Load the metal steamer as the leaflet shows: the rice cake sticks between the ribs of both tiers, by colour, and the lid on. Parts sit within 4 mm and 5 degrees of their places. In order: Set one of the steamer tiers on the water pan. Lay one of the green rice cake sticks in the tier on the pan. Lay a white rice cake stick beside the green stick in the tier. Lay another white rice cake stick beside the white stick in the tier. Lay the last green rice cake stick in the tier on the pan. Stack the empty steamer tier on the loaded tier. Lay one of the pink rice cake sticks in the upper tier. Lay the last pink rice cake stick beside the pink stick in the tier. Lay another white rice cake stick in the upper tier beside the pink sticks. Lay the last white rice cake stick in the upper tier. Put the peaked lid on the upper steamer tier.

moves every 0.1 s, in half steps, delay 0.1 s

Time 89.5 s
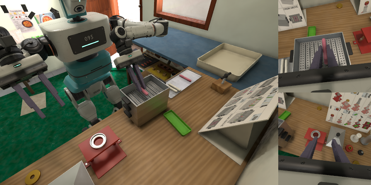C543 R429585320551574457436500423052e336581338 L500611370538577449420500440014e528569457

L500532500
L498528500
L500522502500500500510e500504502
L500512502
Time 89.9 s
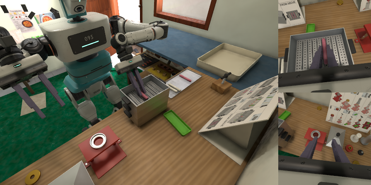C543 R429585320551574457436500423052e336581338 L500617370538577449420500440014e528572457

L500502500
hold
hold
hold
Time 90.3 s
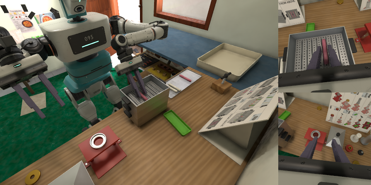C543 R429585320551574457436500423052e336581338 L500618370538577449420500440024e528572457

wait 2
L500476500
L502450502
L510430510
L525426522
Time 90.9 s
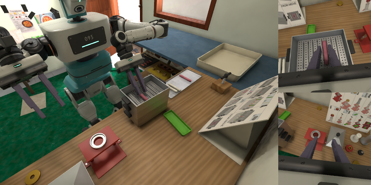C543 R429585320551574457436500423052e336581338 L501610371538577449420500440024e529567458

L549450543
L569484564500498500500
L577500573
L577502573500498500500
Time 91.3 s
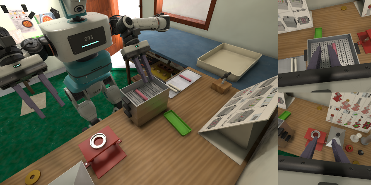C543 R429585320551574457436500423052e336581338 L513602382538577449420499439024e534567476

L577504571e509506608
L579512570502498500500
L576524569502496500500
L572534568
